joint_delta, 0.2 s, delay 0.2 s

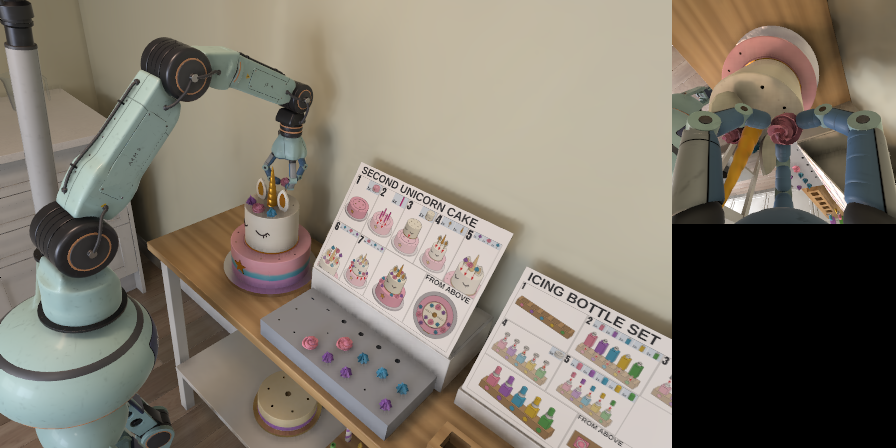R joints -23 31 80 -2 68 62, 506 212 205, -6 -3 -100, 79 -61 -3, 31, tips 0 -25 132, 21 11 132, -20 10 132. Torso joints 312. Base. Camera 63 -872 845, 41 73 -54, 89 -44 8

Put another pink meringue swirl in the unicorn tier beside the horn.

R501506512500482499486t500502499i496497498m503498498 B500500500
